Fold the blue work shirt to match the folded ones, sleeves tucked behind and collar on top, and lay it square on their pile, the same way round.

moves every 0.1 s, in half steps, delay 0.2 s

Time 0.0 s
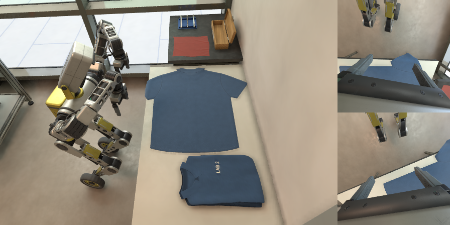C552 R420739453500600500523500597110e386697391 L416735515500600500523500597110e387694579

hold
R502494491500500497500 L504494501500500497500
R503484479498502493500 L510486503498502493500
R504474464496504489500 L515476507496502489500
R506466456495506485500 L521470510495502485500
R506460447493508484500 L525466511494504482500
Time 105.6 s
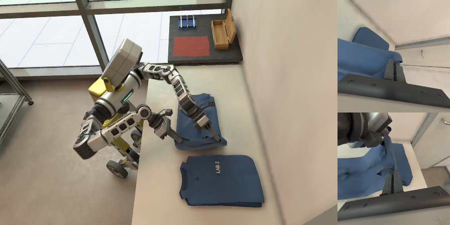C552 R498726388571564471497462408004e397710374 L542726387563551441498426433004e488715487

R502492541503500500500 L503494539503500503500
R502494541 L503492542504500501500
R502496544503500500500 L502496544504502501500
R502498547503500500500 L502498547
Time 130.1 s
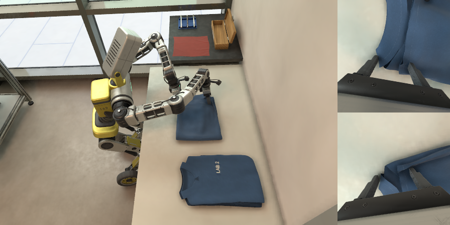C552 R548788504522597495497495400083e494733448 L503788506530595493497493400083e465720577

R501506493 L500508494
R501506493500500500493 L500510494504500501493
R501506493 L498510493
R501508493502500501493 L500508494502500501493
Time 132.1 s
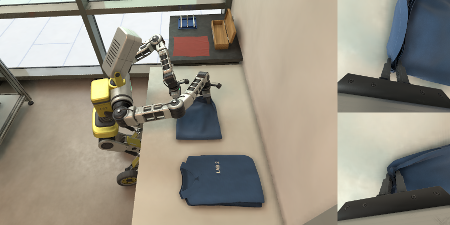C552 R547788497522597494497495400013e495733440 L503788498531595493497494400015e468719570

R505508494498500499495 L498510496503500503494
L497512497502500504495
L496510499
L498510499500502503500
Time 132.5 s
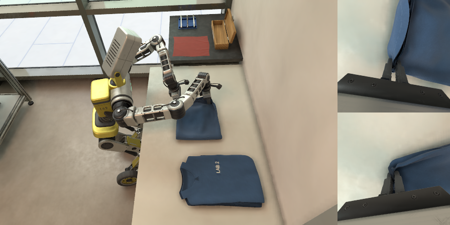C552 R547788495522598495497495400007e495733439 L503787497531595494497495400011e468719568

hold
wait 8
R504506498 L497508500
R504504498 L497506500
R504502498 L498502499
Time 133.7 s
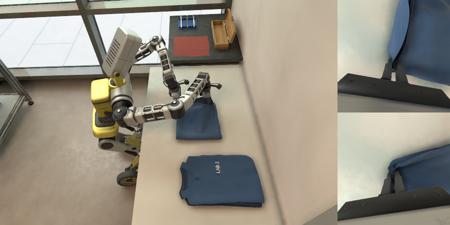C552 R547788495522597495497495400007e495732439 L503787497531595494497494400011e468719568

R504498498 L498500499
R503490497500500500500 L498494499
R503484497 L498486496
R504476495 L498478496502500501500
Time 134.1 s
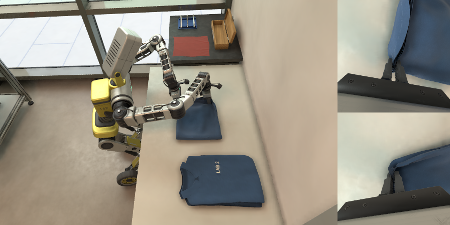C552 R547787495521598494497495400007e495732439 L503786497530595494497494400010e468719569

R502468494503500500500 L500472494503500503500
R502462494 L500464494
R501460493 L500460494
R500458494 L500458494503500500500
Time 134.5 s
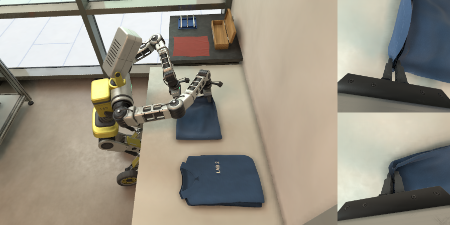C552 R548781494521598496497496400007e494730438 L503781496529596495496496400009e468717567

R500456494503500500500 L501456493
R501454493 L501456493
R502454494 L501456493502500501500
R501454496 L500454494
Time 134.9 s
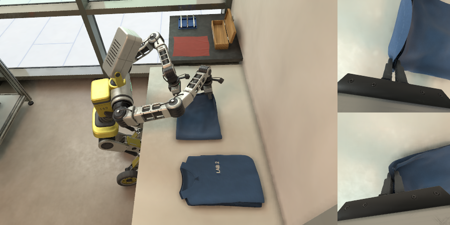C552 R548772493521598497497498400007e493726437 L503771494529596496496497400009e466713566

R500454494503500500500 L500456494503500500500
R500456494 L500458494503500500500
R501460493 L499460492
R501464496 L500464494502500501500
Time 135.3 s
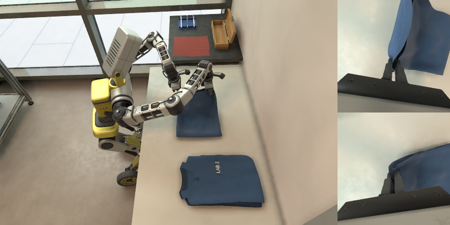C552 R548761491521598498497499400007e492721437 L503761493529596498496499400009e465709563

R501468496 L500468494
R501472496501500498500 L501474496
R500478497 L500480497
R501488498 L498488499503500500500
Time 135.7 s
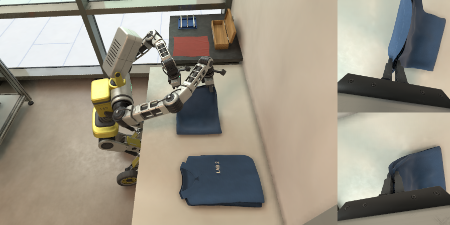C552 R548753490521598498497499400007e491718438 L503754492528596498496499400009e463706561

hold
L500500500500500500500
hold
L500500500
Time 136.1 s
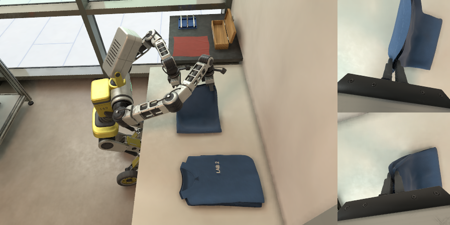C552 R548751490522598499497500400007e490717438 L503752491528596500496501400009e463704559

hold
R500490500e500490500 L500490500e497488500
R500474500e500474500 L500474500e497472500
R500458500e499460502 L500458500e497460500
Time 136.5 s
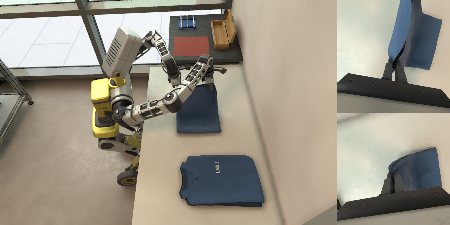C552 R548751490522598499497500400007e490717438 L503751491528596499496500400009e463705560

R500450500e499454504 L500450500e498456499
R500450500e499454504 L500448500e498454499
R500456500502500501500e499458502 L498454499e498456499
R500462500e500462500 L497462500e499460502
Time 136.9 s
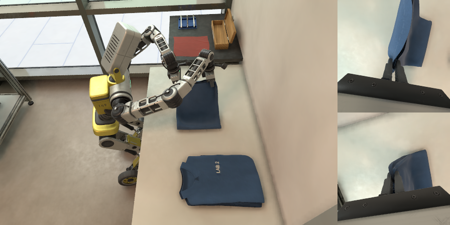C552 R548741490522598499497499400007e490709439 L503742491528596499496500400009e462697559

R500472500e503466497 L499472502e502464504
R500486500e502476494 L502484501e503476503
Re503492497
hold
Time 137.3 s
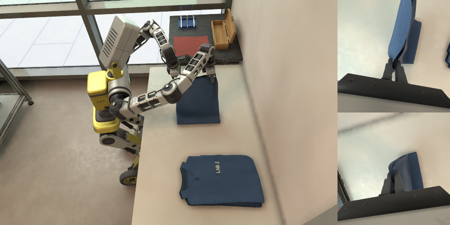C552 R548734490521598499497500400007e490700439 L503734492528596499496500400009e462688559

R500498500
hold
hold
hold
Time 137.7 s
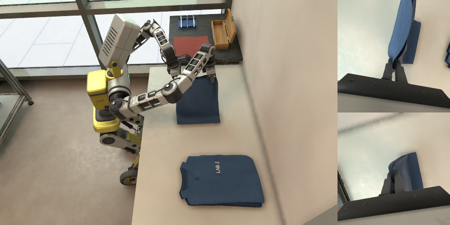C552 R548734490521598499497500400007e490699438 L503734492528596499496500400009e463687559

hold
R498492499 L498492499500500497500
R498484499500502497500 L498484499
R497480497 L496478499500500497500
R497480497 L496476499
R497476497 L497476500
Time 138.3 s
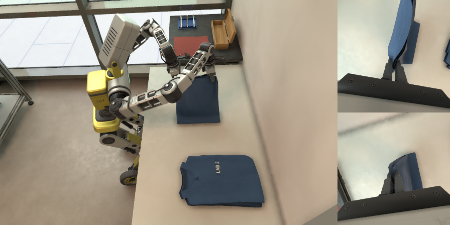C552 R548732490522597499496500400007e490698438 L503732491529596499496500400009e462686559

R497474497502502501500 L497474500500502500500
R497472497 L496472499
R497472497501502498500 L496472499503502500500
R495470496501504498500 L496470502503504500500
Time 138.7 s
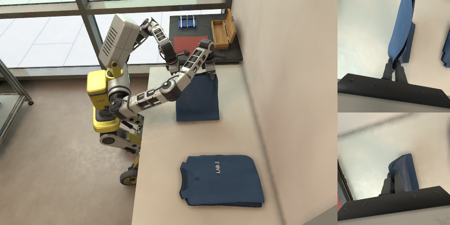C552 R547726489522598499495500400007e489696439 L502726491530595499495500400009e461684559

R494470495503506500500 L496470502503504500500
R495470496503506500500 L495470503503504500500
R495470496503506500500 L495470503503506500500
R494470495503506500500 L495470503503506500500
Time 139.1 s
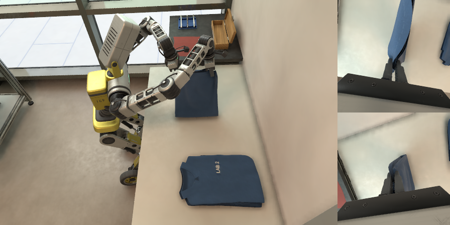C552 R546720488522597500492502400007e488693439 L501720492530595500493502400009e459682558

R494472495503506500500 L493472505503506500500
R492474494503506500500 L493472505503508500500
R492474494504508498500 L495472509504510498500
R491474492506512500500 L495474512506512500500
